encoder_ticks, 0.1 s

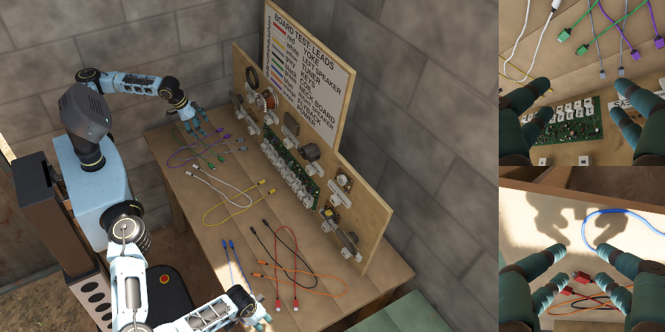R joints 95 113 -122 121 73 -49 -87, 341 -453 47, 32 6 -94, -18 98 0, 30, tips 18 -24 131, 19 23 131, -19 23 131, -19 -23 131. L joints 64 82 -64 123 81 -65 -78, 473 274 196, 40 -23 -89, 50 87 0, 65, tips 19 41 131, 19 -41 131, -19 -41 131, -19 41 131. Torso joints 709. Base. Camera 85 -881 1318, 31 59 -75, 88 -47 0
3132,3329,665,3426,2874,1487,1053,30,18,-24,131,19,23,131,-19,23,131,-19,-23,131,2777,2976,1322,3453,2974,1306,1166,65,19,41,131,19,-41,131,-19,-41,131,-19,41,131,709,0,0,2048

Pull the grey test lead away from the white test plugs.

3145,3365,731,3461,2910,1411,1032,30,18,-23,131,19,23,131,-19,23,131,-19,-23,131,2778,2975,1323,3453,2975,1304,1166,66,19,41,131,19,-41,131,-19,-41,131,-19,41,131,708,0,0,2048
